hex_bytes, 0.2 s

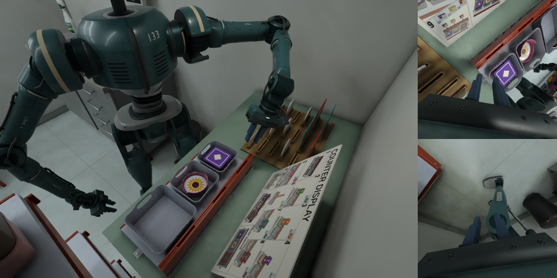R -508 944 473, 33 91 24, -43 -8 90, 30. L 140 533 522, -35 92 -18, -93 -35 -2, 24. Base. Camera 1509, -2 71 70, 100 3 0

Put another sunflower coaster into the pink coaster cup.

800800800800800800BAF7AD6BE7458AC754999C8C800800800
